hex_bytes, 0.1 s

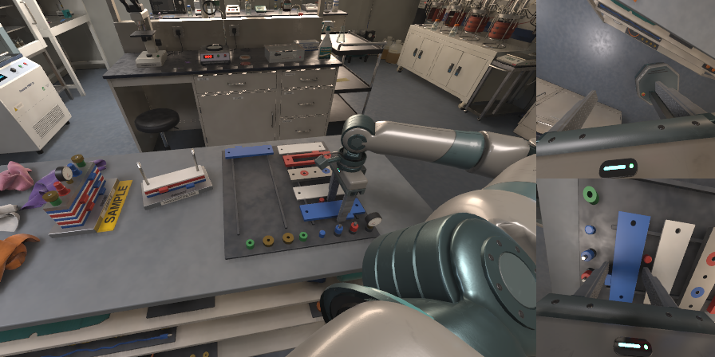R 209 548 470, 0 100 0, -16 0 99, 73. L -503 197 -100, 1 100 0, 73 0 69, 128. Base. Head -43 42. Camera 578, 0 67 74, 100 0 0

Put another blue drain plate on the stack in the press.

800800800800800800A8C800800800800800800000800800800800800
